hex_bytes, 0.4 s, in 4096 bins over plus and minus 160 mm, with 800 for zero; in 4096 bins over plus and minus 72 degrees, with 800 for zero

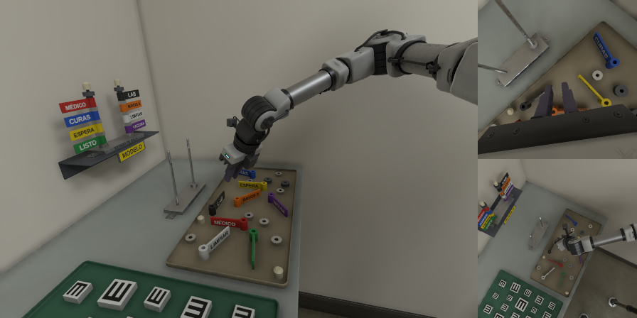R -38 305 613, -35 87 34, 71 1 71, 18. Camera 381, -2 38 92, 100 5 0

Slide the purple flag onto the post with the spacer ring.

3F19E854D7426649EED59
